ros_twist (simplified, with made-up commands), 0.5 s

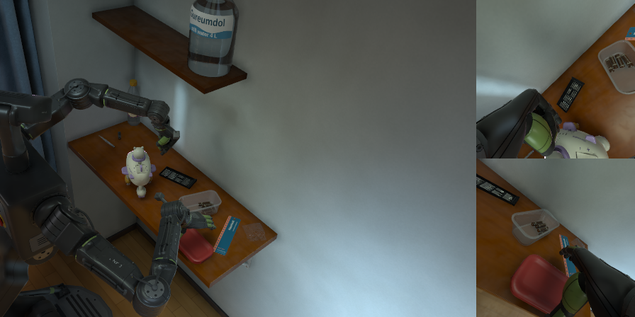R 446 -315 56, -1 1 -100, 100 -3 -1, 96, tips 15 -27 114, 21 121 115, 4 121 116, -12 122 112, -29 118 91. L 545 -6 185, -30 17 -94, -95 -4 30, 0, tips 21 -44 80, 17 -48 124, 6 -44 74, -10 -40 66, -23 -39 60. Base. Camera -286 -1063 1271, 61 49 -62, 71 -69 14

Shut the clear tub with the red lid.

right_twist: {linear: {x: 0.003, y: -0.002, z: -0.073}, angular: {x: 0.00, y: 0.00, z: 0.00}}
right_gripper: {position: 0.096}
right_thumb: {thumb_x: 0.000, thumb_y: 0.000, thumb_z: 0.000}
right_index: {index_x: 0.000, index_y: 0.000, index_z: 0.000}
right_middle: {middle_x: 0.000, middle_y: 0.000, middle_z: 0.000}
right_ring: {ring_x: 0.000, ring_y: 0.000, ring_z: 0.000}
right_little: {little_x: 0.000, little_y: 0.000, little_z: 0.000}
left_twist: {linear: {x: 0.000, y: 0.000, z: 0.000}, angular: {x: 0.00, y: 0.00, z: 0.00}}
left_gripper: {position: 0.000}
left_thumb: {thumb_x: 0.000, thumb_y: 0.000, thumb_z: 0.000}
left_index: {index_x: 0.000, index_y: 0.000, index_z: 0.000}
left_middle: {middle_x: 0.000, middle_y: 0.000, middle_z: 0.000}
left_ring: {ring_x: 0.000, ring_y: 0.000, ring_z: 0.000}
left_little: {little_x: 0.000, little_y: 0.000, little_z: 0.000}
cmd_vel: {linear: {x: 0.000, y: 0.000}, angular: {z: 0.000}}
